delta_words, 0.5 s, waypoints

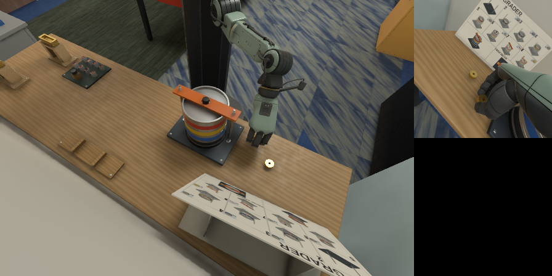R 196 611 355, 0 100 -1, -27 -1 -96, 21, tips 20 34 148, 28 72 150, 5 77 150, -16 69 146. Base. Camera 656, 0 87 50, 100 0 0

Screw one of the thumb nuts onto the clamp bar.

R left 33 up 142 away 70 ccw 8 close 15t499514496i499491497m501494498r500500500 B500500500
